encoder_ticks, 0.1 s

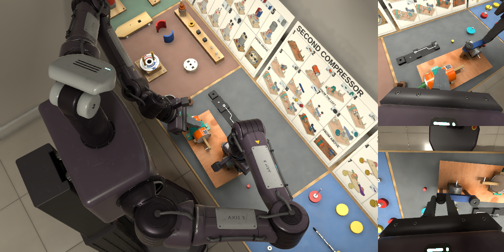R joints 79 33 -103 108 -74 -15 155, 385 -100 95, 0 0 -100, -17 99 0, 24. L joints 59 62 -124 133 20 -49 -116, 341 100 95, 57 -32 -76, -49 -87 0, 0. Torso joints 831. Base. Camera 99 -461 1516, 14 37 -92, 87 -49 -7
2949,2420,872,3281,1201,1878,3812,24,2719,2753,641,3564,2270,1489,724,0,831,0,0,2048

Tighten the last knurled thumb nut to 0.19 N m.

2948,2421,873,3277,1203,1884,3801,39,2718,2747,644,3553,2253,1488,738,0,830,0,0,2048
